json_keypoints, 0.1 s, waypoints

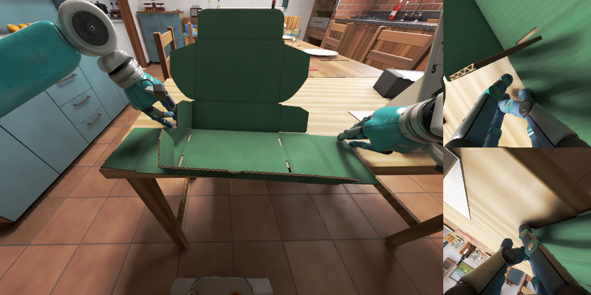R 427 -313 794, 65 -15 -74, 18 98 -3, 0, tips 0 20 111, 12 0 130, 0 24 130, -18 0 130. L 500 134 793, 18 -38 -90, -98 -12 -15, 0, tips 0 -21 110, 17 0 130, 0 -24 130, -12 0 129. Base. Head 0 43. Camera 160 0 1012, 73 0 -68, 0 -100 0
{"right": {"points": [348.6, -295.6, 883.6, 425.0, -322.9, 794.6, 428.6, -303.3, 793.9], "thumb": [0.0, 20.3, 111.0], "index": [12.4, 0.0, 129.7], "middle": [0.0, 23.9, 130.4], "ring": [-18.0, 0.0, 130.4]}, "left": {"points": [478.0, 180.2, 901.3, 490.0, 132.9, 791.3, 509.7, 135.2, 794.2], "thumb": [0.0, -20.5, 110.3], "index": [17.3, 0.0, 130.4], "middle": [0.0, -23.9, 130.4], "ring": [-12.4, 0.0, 129.2]}, "base": [0.0, 0.0, 0.000], "head": [0.001, 0.750]}

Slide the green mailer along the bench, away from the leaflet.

{"right": {"points": [356.1, -249.7, 883.4, 433.5, -273.8, 794.4, 436.3, -254.0, 793.7], "thumb": [0.0, 21.5, 110.3], "index": [26.1, 0.0, 129.8], "middle": [0.0, 21.1, 129.9], "ring": [-18.3, 0.0, 130.5]}, "left": {"points": [469.1, 230.2, 901.6, 482.6, 183.3, 791.5, 502.2, 186.6, 794.3], "thumb": [0.0, -21.7, 109.2], "index": [17.2, 0.0, 130.4], "middle": [0.0, -20.9, 129.8], "ring": [-22.4, 0.0, 131.1]}, "base": [0.2, 0.0, -0.001], "head": [0.000, 0.749]}
